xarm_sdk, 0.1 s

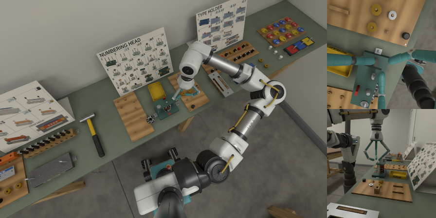R 451 -261 119, 1 -1 -100, -100 10 -1, 28, tips 0 -21 168, 18 10 168, -17 10 167. Camera 142 -30 867, 34 -12 -93, -35 -94 0
arm.set_servo_cartesian([451.4, -261.1, 119.4, -179.6, -0.3, -95.7])
arm.set_gripper_position(138)
arm.move_thumb(0.0, -20.6, 167.6)
arm.move_index(18.2, 10.3, 167.6)
arm.move_middle(-17.4, 10.2, 167.4)

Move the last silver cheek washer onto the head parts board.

arm.set_servo_cartesian([444.1, -194.6, 119.7, -180.2, -0.1, -91.2])
arm.move_thumb(0.0, -21.0, 167.4)
arm.move_index(18.1, 10.2, 167.7)
arm.move_middle(-17.4, 10.0, 167.5)
